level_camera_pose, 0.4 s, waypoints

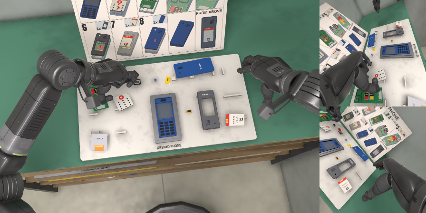R 239 763 291, 0 100 0, -46 0 89, 96, tips 15 -12 123, 21 106 124, 4 106 125, -13 107 122, -28 104 102. L -113 820 297, 9 98 -18, -80 -4 -60, 30, tips 16 -16 107, 16 -78 107, 6 -44 75, -10 -40 66, -21 -39 60. Base. Camera 892, 0 95 30, 100 1 0
R560691323500600500454500589096t500500500i500500500m500500500r500500500l500500500 L472705324509598482420496440030t500500500i500500500m500500500r500500500l500500500 B500500500

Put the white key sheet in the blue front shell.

L472716322506597477411495455030r499500500l500500499
